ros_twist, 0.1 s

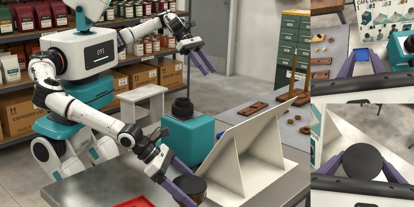R 754 -359 76, 73 20 -65, 27 -96 0, 109. L 560 210 287, 72 -19 -67, -26 -97 0, 44. Base. Camera 1128 -1237 729, -47 81 -36, 87 50 -1

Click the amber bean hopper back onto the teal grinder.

right_twist: {linear: {x: 0.000, y: 0.000, z: 0.000}, angular: {x: 0.00, y: 0.00, z: 0.00}}
right_gripper: {position: 0.095}
left_twist: {linear: {x: 0.000, y: 0.000, z: 0.000}, angular: {x: 0.00, y: 0.00, z: 0.00}}
left_gripper: {position: 0.044}
cmd_vel: {linear: {x: 0.000, y: 0.000}, angular: {z: 0.00}}
